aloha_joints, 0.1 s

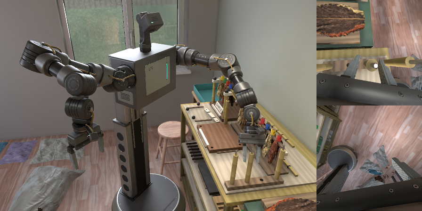R joints 19 124 -27 119 -69 25 110, 270 -600 334, 0 0 -100, 0 -100 0, 110. L joints 95 -4 -128 55 -26 20 -73, 706 -56 170, 26 -46 -85, -87 -50 0, 46. Torso joints 794. Camera 952 -1022 931, -56 69 -46, 79 62 -3
[1.666, -0.067, -2.238, 0.952, -0.449, 0.348, -1.268, 0.41, 0.324, 2.156, -0.480, 2.071, -1.207, 0.433, 1.917, 1.00, 0.794]

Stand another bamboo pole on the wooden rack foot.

[1.667, -0.067, -2.238, 0.951, -0.450, 0.349, -1.268, 0.05, 0.324, 2.156, -0.480, 2.071, -1.207, 0.433, 1.917, 1.00, 0.794]
